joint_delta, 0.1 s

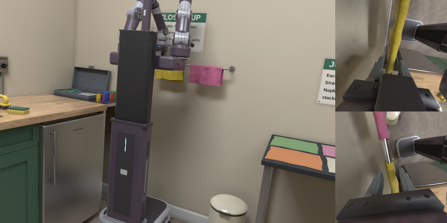R joints -19 17 -1 131 0 33 -69, 344 -89 1272, -1 0 -100, -100 3 1, 44. L joints -22 16 4 125 0 35 -71, 351 74 1268, -1 0 -100, -100 4 1, 44. Torso joints 985. Base. Camera -1548 -796 1270, 91 37 -18, 39 -92 9

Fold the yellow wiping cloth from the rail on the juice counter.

R500511509501501479499498 L501508508502500482499500 B500500500
